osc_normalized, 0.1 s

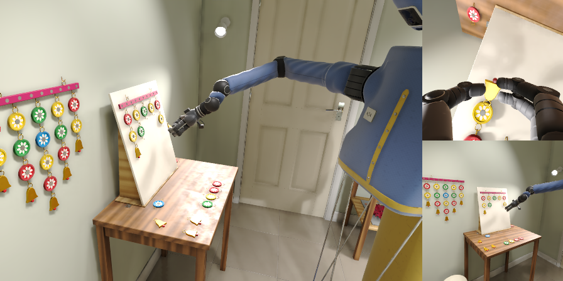R 850 -595 252, 76 -24 -61, 14 97 -21, 20, tips 0 -24 159, 15 16 159, -15 21 161. Base. Camera 770 806 720, -9 -93 -35, -100 7 6

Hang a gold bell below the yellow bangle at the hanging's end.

[0.004, -0.001, -0.001, 0.000, 0.000, 0.000, 0.93, 0.000, -0.016, 0.010, 0.000, 0.010, 0.001, 0.000, 0.015, 0.007, 0.000, 0.000, 0.000]
